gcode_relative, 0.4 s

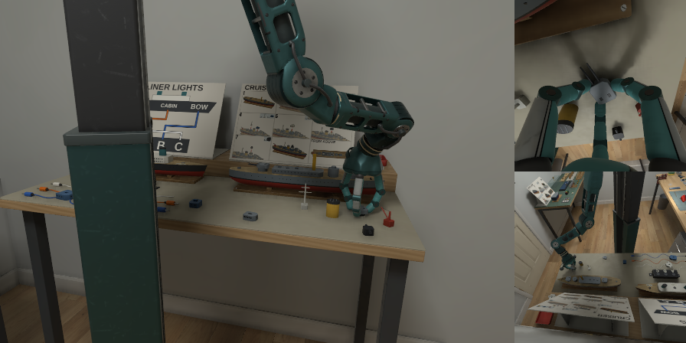R 433 89 21, 0 0 -100, 31 -95 0, 34, tips 0 -24 154, 23 13 154, -22 13 154. Base. Camera -54 -598 322, 28 92 -26, 96 -29 2

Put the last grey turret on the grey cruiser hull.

G91 G1 X0.0 Y0.1 Z8.7 A0.3 B-0.6 C2.0 S17.9
M100 (thumb) 0.0 10.5 -5.2
M100 (index) -13.2 -7.1 -7.3
M100 (middle) 13.4 -7.2 -8.3
